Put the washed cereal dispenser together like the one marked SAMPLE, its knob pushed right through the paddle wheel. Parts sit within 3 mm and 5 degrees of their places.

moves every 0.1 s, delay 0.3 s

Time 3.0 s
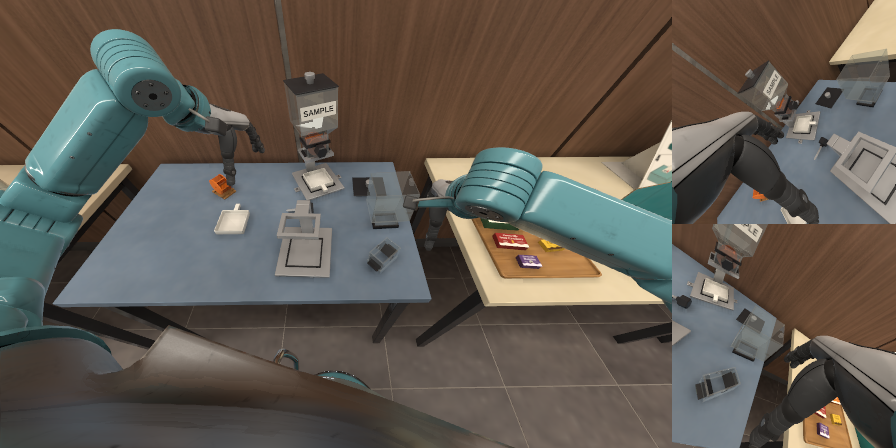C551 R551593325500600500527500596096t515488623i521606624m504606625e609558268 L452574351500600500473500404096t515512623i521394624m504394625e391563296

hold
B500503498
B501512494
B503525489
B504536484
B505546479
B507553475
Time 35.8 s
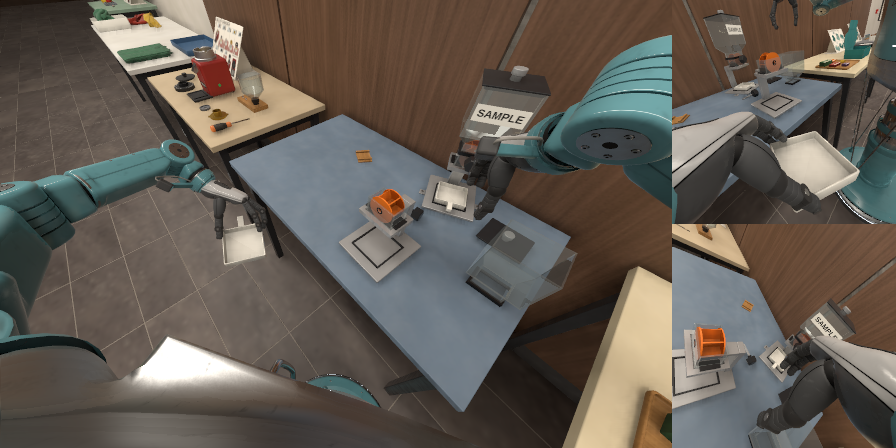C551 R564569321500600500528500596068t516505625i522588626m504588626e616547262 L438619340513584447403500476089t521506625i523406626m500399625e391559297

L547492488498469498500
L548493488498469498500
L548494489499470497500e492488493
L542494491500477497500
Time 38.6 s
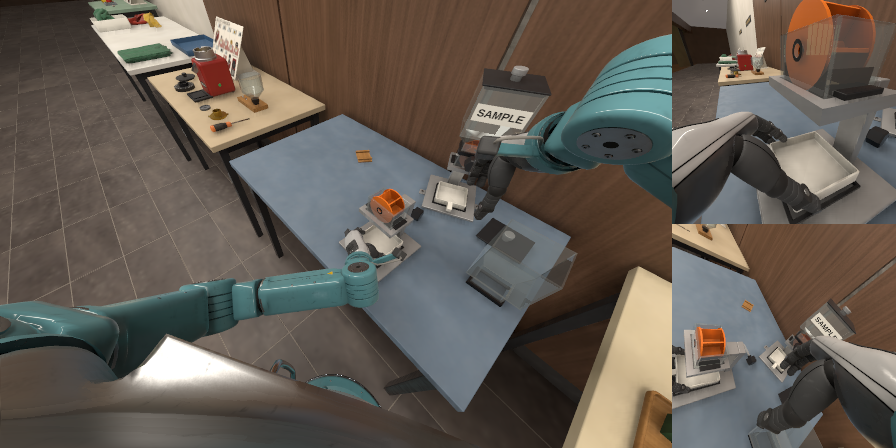C551 R564569321500600500528500596068t516505625i522588626m504588626e616547263 L526634337552575541557505418089t521506625i523406626m500399625e444603284

L500508500
hold
hold
L500500499
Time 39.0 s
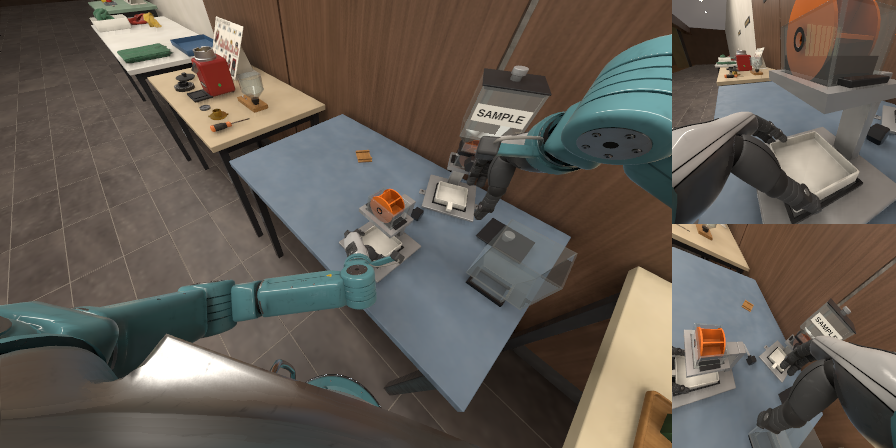C551 R564569321500600500528500596068t516505625i522588626m504588626e616547263 L525637338553574541556506418089t521506625i523406626m500399625e443604284

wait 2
Lt499485502i499504500m501510500
Lt500501500i500501500m500501500
Li500499500m500499500
Lt500501500i500498500m500499500
Lt500501499i500499500m500498500
Lt500502499i500497500m500498500
Lt497508496i499487497m502492498
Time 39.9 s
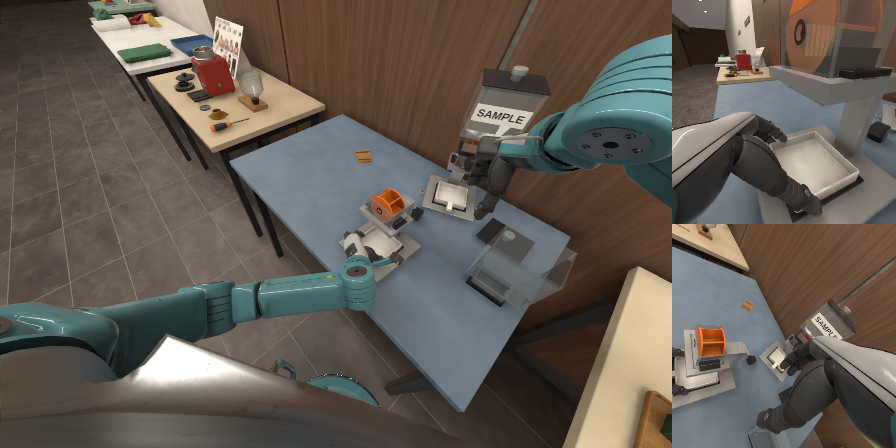C551 R564569321500600500528500596068t516505625i522588626m504588626e616547263 L525637337553574541556506418092t522508624i523405626m500397625e443604284

Lt496512494i499478491m503489495
Lt500514493i499482491m503487493
Lt497517489i499483488m502483488
Lt497515489i499486489m501489491
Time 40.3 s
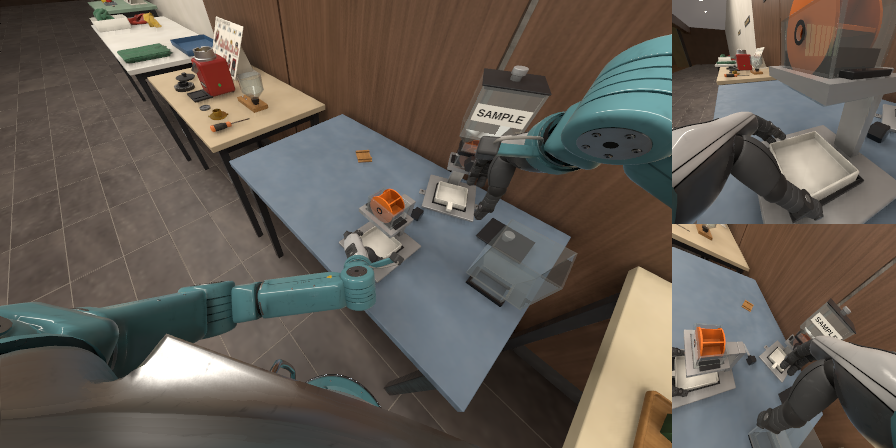C551 R564569321500600500528500596068t516505625i522588626m504588626e616547262 L525637337553574541556506418096t520513622i522396624m501391624e443604284

Lm501493494
Li500494495m501495496
Lt499503497m500496497
L498499499t499502498
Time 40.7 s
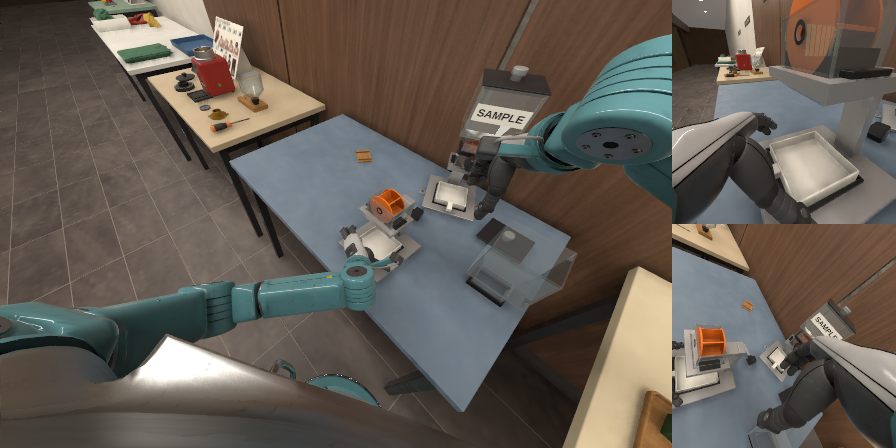C551 R564569321500600500528500596068t516505625i522588626m504588626e616547262 L525637337553574541556506418096t517533610i521374610m504374612e443604284

L492494493
L484489488
L479487486
L476488488e475498498
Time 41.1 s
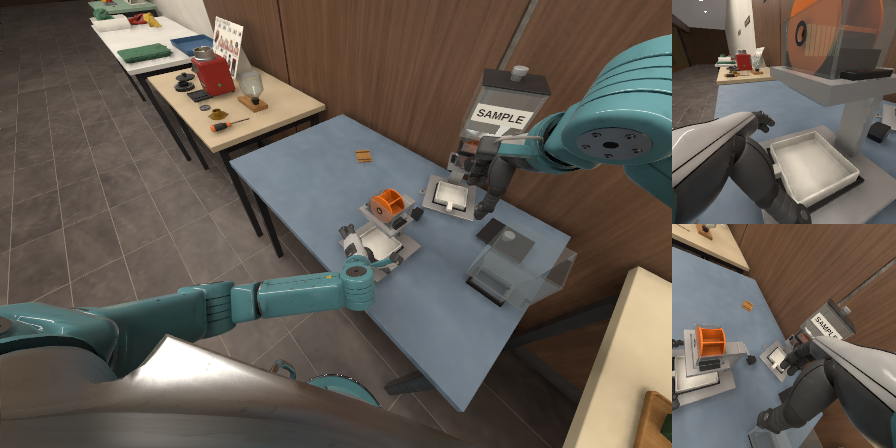C551 R564569321500600500528500596068t516505625i522588626m504588626e616547262 L524636336553574541556505417096t515536607i521370607m504370609e441604283

L468492496e468494500
L460496505e461491501
L457500513e459488501
L462503515e464487501
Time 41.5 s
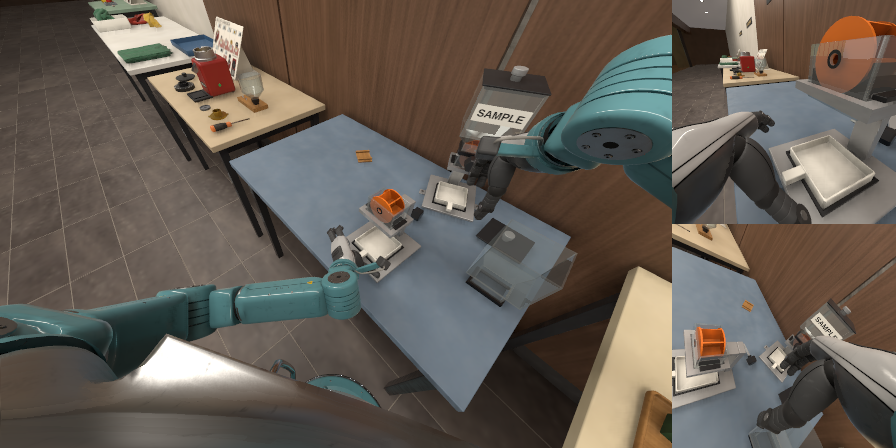C551 R564569321500600500528500596068t516505625i522588626m504588626e616547262 L513632332553574541556506418096t515536606i521370607m504370609e430604282

L478502510
hold
L500500500
hold
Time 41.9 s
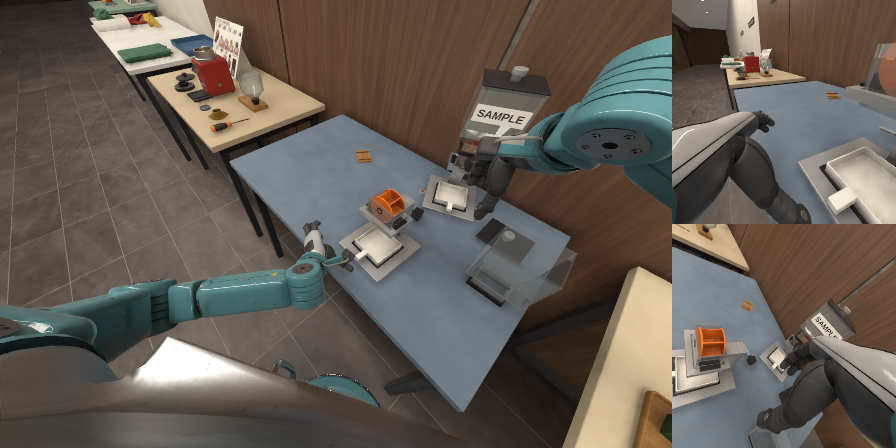C551 R564569321500600500528500596068t516505625i522588626m504588626e616547262 L499632336553574541556506418096t515536606i521370607m504370608e418600282

hold
B504503501
B515510503
B528519506
B538525509
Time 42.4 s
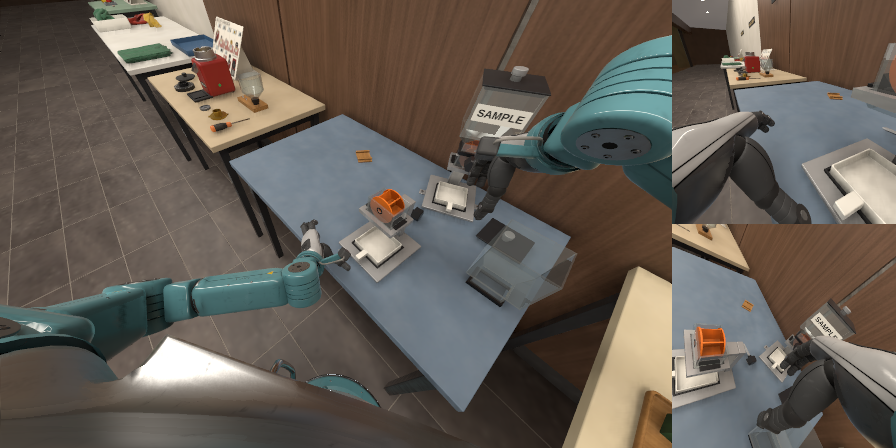C551 R564569321500600500528500596068t516505625i522588626m504588626e616547263 L498632337553574541556506418096t515536606i521370607m504370608e416599283

B540527510
B536524508
B526518506
B512508503
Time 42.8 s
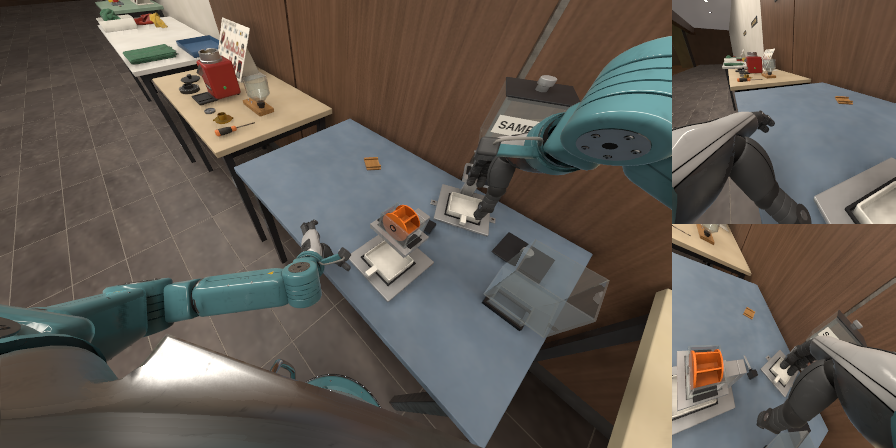C552 R564569321500600500528500596068t516505625i522588626m504588626e617547259 L499632337553574541556505418096t515536606i521370607m504370608e417599280

L500499498
hold
hold
hold
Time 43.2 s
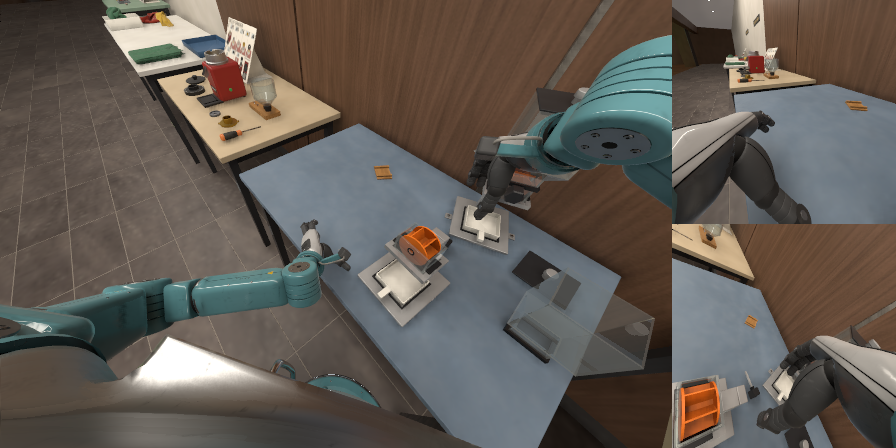C552 R564569321500600500528500596068t516505625i522588626m504588626e616546262 L499632336553574541556505417096t515536606i521370607m504370608e417599281

hold
hold
hold
hold
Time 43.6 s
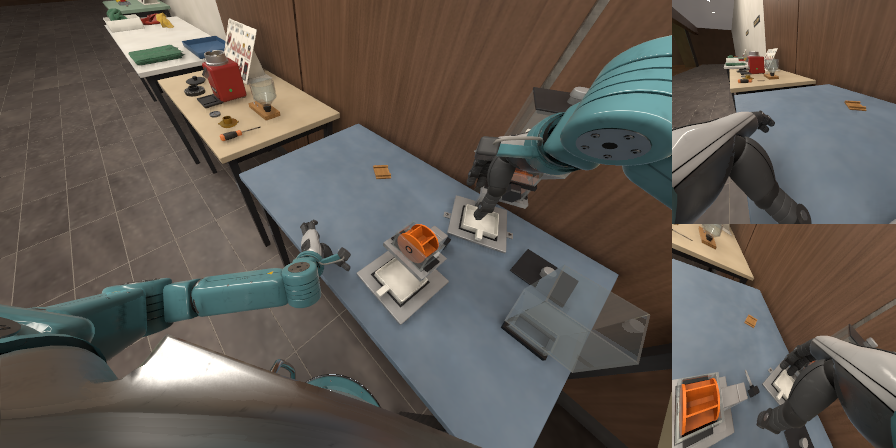C552 R564569321500600500528500596068t516505625i522588626m504588626e616547262 L498632337553574541556505418096t515536606i521370607m504370608e416599282

hold
hold
R506506501498488499500t500504500i499496500m500495500
R512512502496476498500t500505500
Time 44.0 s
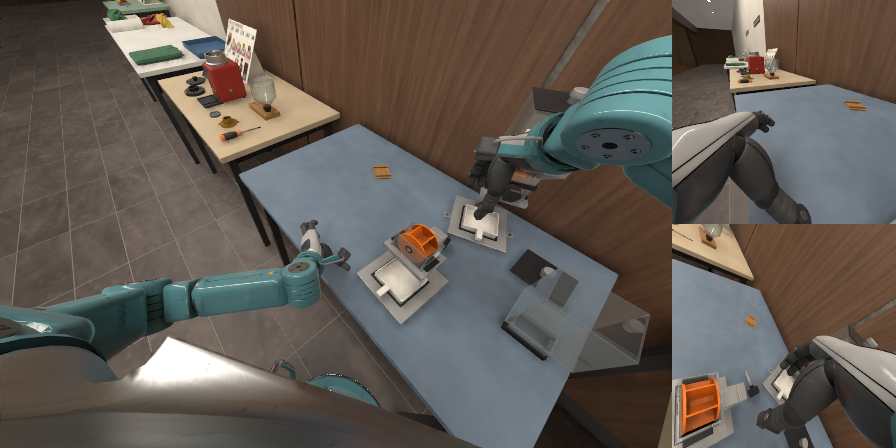C551 R564569321500600500528500596068t516505625i522588626m504588626e616547262 L498632337553574541556506418096t515536606i521370607m504370608e416599282

R516515503495471498500i500496500
R515516502495471498500t500508500i500495500m500497500
R514516502496471497500t499501500i500499500m500500499
R514515502496470497500
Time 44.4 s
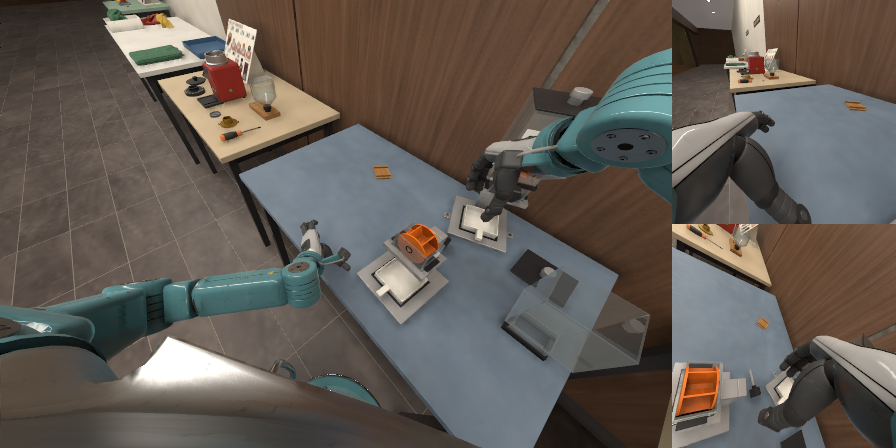C551 R568573322503600495500505600060t516509625i521584626m504584626e620548257 L498632337553574541556506418096t515536606i521370607m504370608e416599282

R514515502496470496500m500501500
R513515502497471496500t500499500
R513516502498471495500
R513516502498471495500
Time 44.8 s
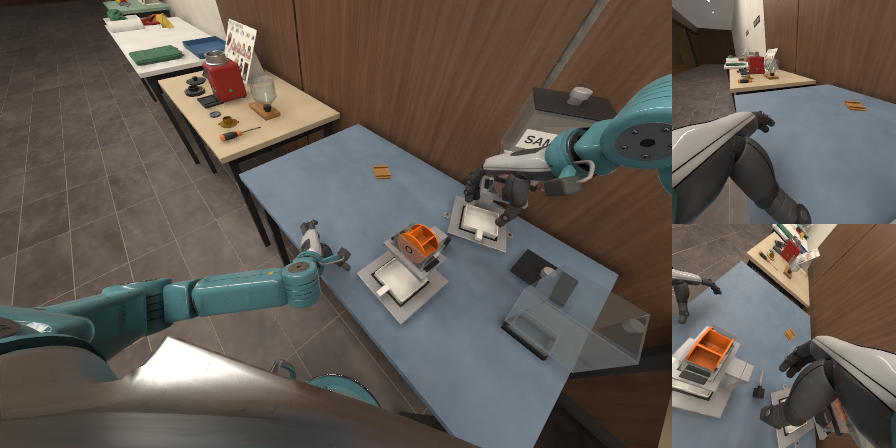C551 R573579322509599492464511593057t515511625i521583626m504583625e623550252 L498632337553574541556506418096t515536606i521370607m504370608e416599282

R513517501498470495500
R512517501499470495500
R511518500500471494500
R511518500500471494500
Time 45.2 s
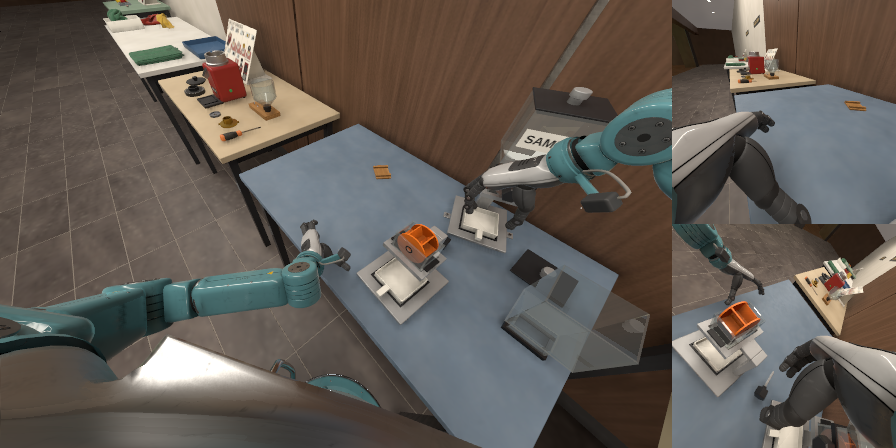C551 R579585323519598495430517569058t515510625i521583626m504584625e623552251 L498632337553574541556506418096t515536606i521370607m504370608e416599282

R511518500501470494500
R510519500501470494500e497501504
R509520500502471494500
R509520501502471495500
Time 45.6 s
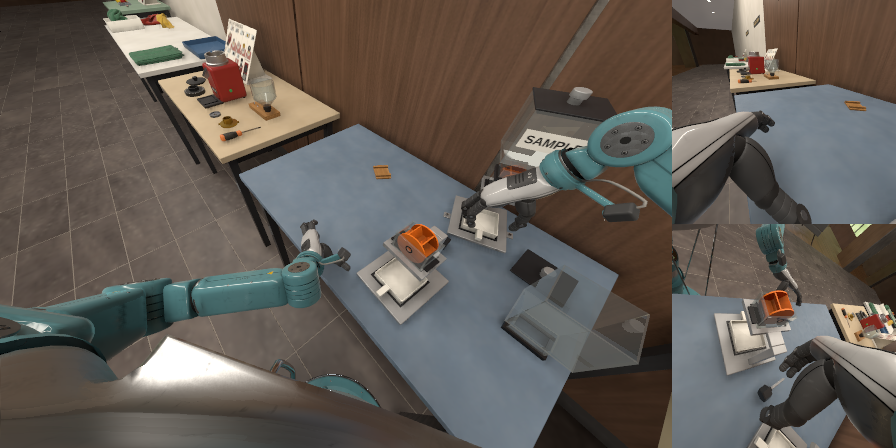C551 R584593324527596504409524533058t515510625i521583626m504584625e622554253 L498632337553574541556506418096t515536606i521370607m504370608e416599282

R508522502503470495500
R506524504503470495500
R503527508504471496500
R500530512504471496500
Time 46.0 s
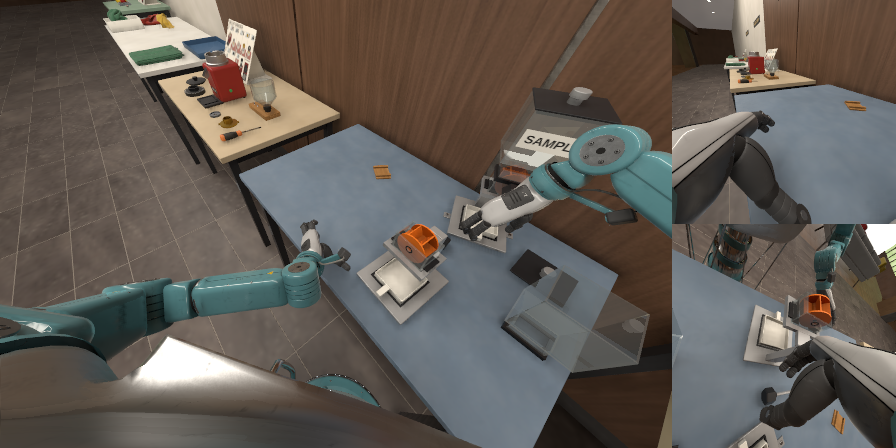C551 R589603325529593522406532488058t515510625i521583626m504584625e620556255 L498632337553574541556506418096t515536606i521370607m504370608e416599282

R496536517505471497500
R493539522505472497500
R493539523504477498500
R495534520503483498500
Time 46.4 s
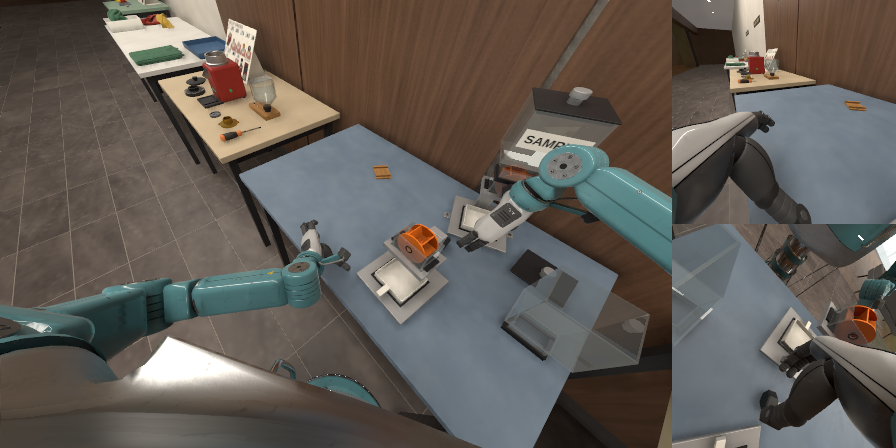C551 R589613329522591536418538456058t515510625i521583626m504584625e616559258 L498632337553574541556506418096t515536606i521370607m504370608e416599282

R498521512502491499500
hold
hold
R500500500
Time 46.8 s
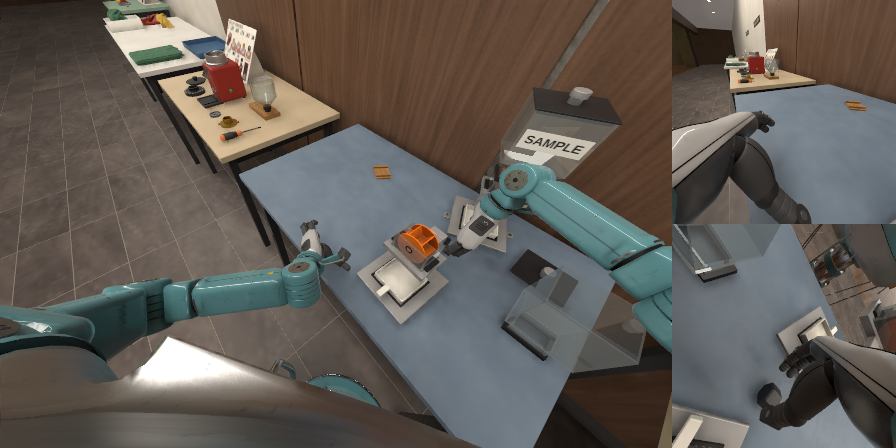C551 R586629338512588545436542436058t515510625i521583626m504584625e606565266 L498632337553574541556506418096t515536606i521370607m504370608e416599282

hold
R498504502m500499500
R495511506t501510499i500494499m500497499
R493516508t500502500i500498500m500498500
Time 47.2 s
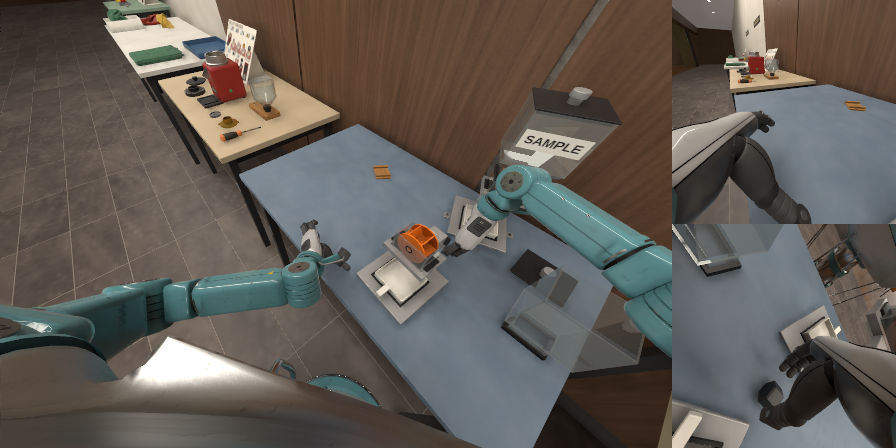C551 R586629339512588546436542436058t515510625i521583626m504584625e605566267 L498632337553574541556506418096t515536606i521370607m504370608e416599282

R493518509t500507500i500496500m500497500
R496518508t501518497i500488499m500492499
R498516508t500502500i500498500m500499500
R499511506t500494500i500503500m500501500
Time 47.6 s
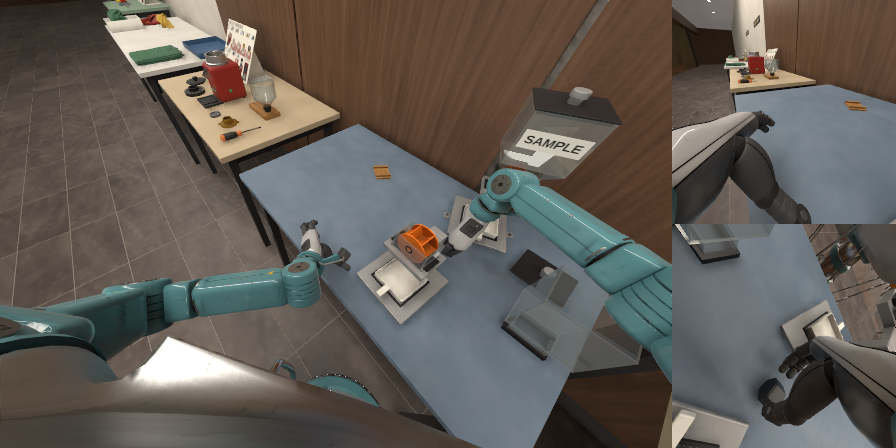C551 R584634341512588546436542436051t516515624i521580625m504581625e601567269 L498632337553574541556506418096t515536606i521370607m504370608e416599282

Rt499489501i500506500m500503501
Rt500494500i500503500
Rt500498500
Ri500502500
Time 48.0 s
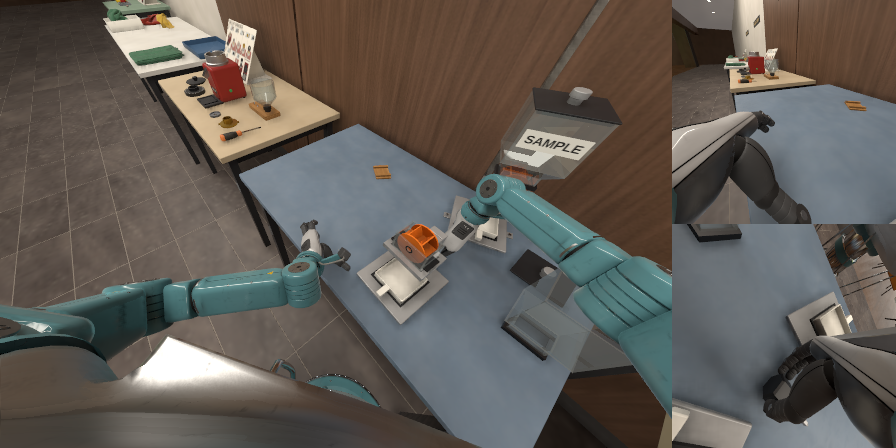C551 R583640344512588546436542436046t515518624i521577625m504579625e595569273 L498632337553574541556506418096t515536606i521370607m504370608e416599282

Rt500504500i500498500m500497500
R500501500t500509500i500492500m500491500
Rt500512500i500488500m500488500
Rt500511500i500490500m500489500
Rt501508499i500496499m500498499
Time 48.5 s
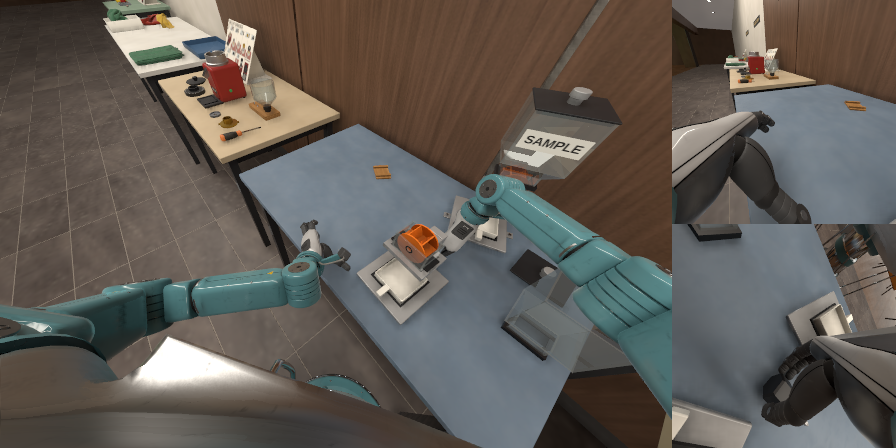C551 R583640344512588546436542436047t515516624i521578625m504578625e595569273 L498632337553574541556506418096t515536606i521370607m504370608e416599282

Rt502523493i500489496m500496497
Rt503537486i499480493m500491495
Ri499478493m500489496
R500499500t503536486i499474492m501485495
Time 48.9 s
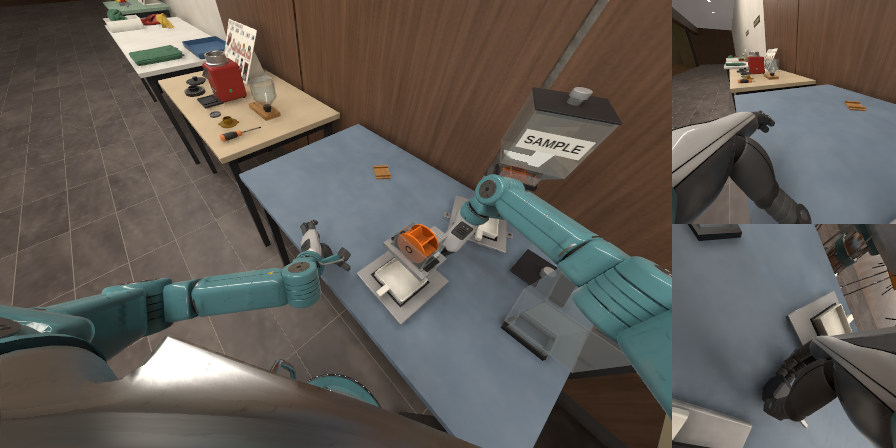C551 R583640344512588546436542436034t515521625i521570625m504571626e594569273 L498632337553574541556506418096t515536606i521370607m504370608e416599282

R500496500
R500492500
R500485500
R500479500e510489499
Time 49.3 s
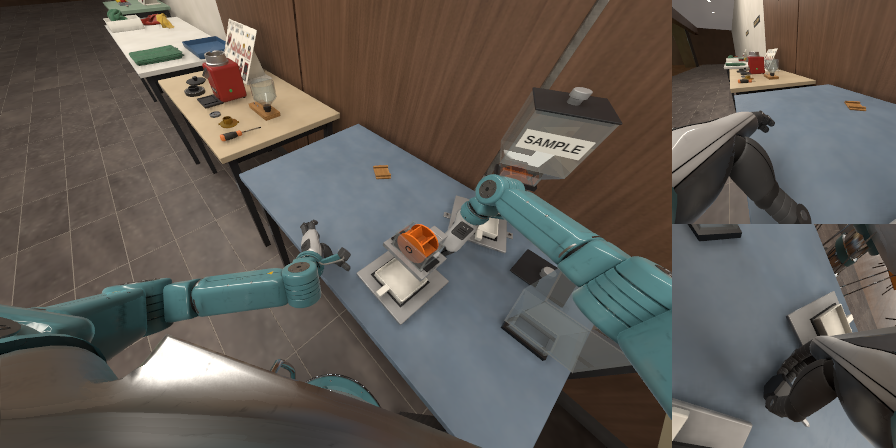C551 R583639344512588546436542436032t515524624i520570625m504571625e595569273 L498632337553574541556506418096t515536606i521370607m504370608e416599282

R500475500
R501476500
R500485500
Rt504535486i500476492m500487496
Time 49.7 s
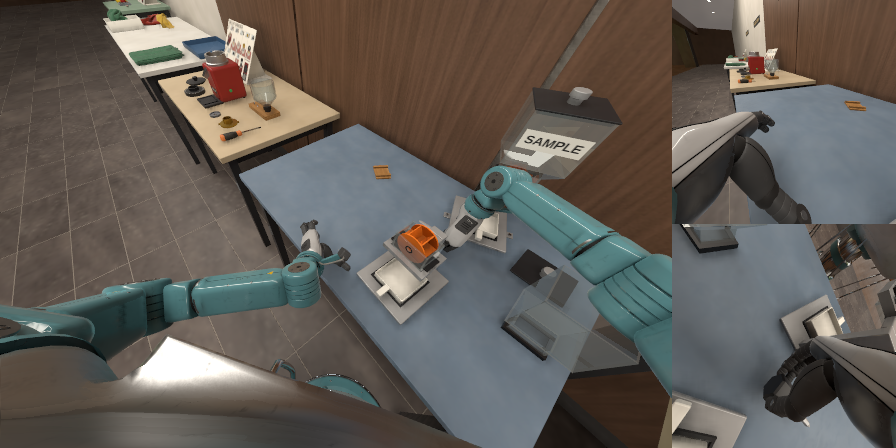C551 R583633344512588546436542436032t515524624i520570625m504571625e597566272 L498632337553574541556506418096t515536606i521370607m504370608e416599282

hold
R500500500
hold
R504490494500502500500 L490500503
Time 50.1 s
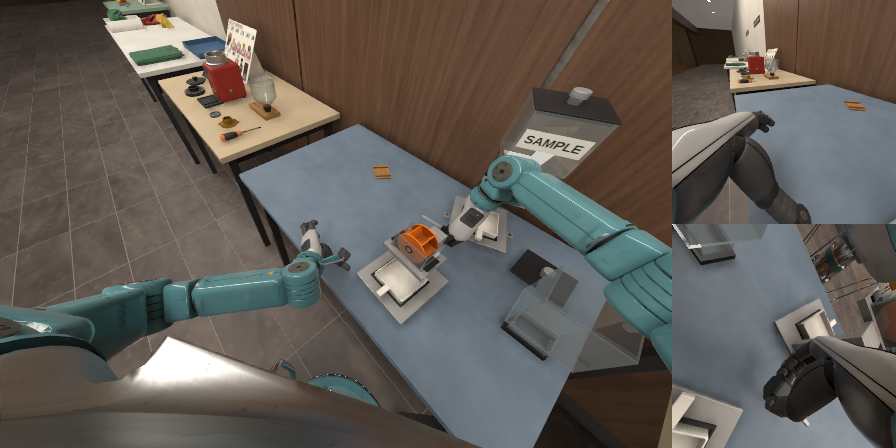C551 R583627344512588546436542436032t515524624i521570625m504571625e600563272 L498632337553574541556506418096t515536606i521370607m504370608e416599282

R511473484500507500500 L472500508
R516460475500510500500 L459500511
R517456472500511500500 L455499513e460475498
R510456473500514500500 L464500510
